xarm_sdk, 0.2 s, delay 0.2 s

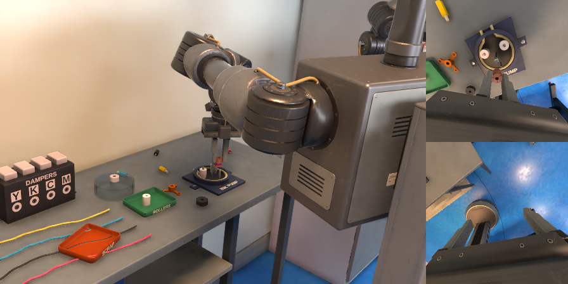R 426 -353 248, 0 0 -100, 0 -100 0, 110. L 592 31 93, 0 0 -100, -29 -96 0, 20. Base. Camera -562 768 700, 79 -49 -38, -50 -86 8
right.set_servo_cartesian([426.3, -353.3, 248.3, -179.9, 0.0, 0.0])
right.set_gripper_position(850)
left.set_servo_cartesian([592.3, 31.1, 93.0, -179.9, -0.1, -17.1])
left.set_gripper_position(158)
base.move(0.0, 0.0, 0.0)

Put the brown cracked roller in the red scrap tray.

right.set_servo_cartesian([426.3, -352.2, 248.7, -180.0, 0.0, 0.0])
left.set_servo_cartesian([556.3, 123.7, 103.2, -180.2, 0.1, -17.1])
left.set_gripper_position(113)
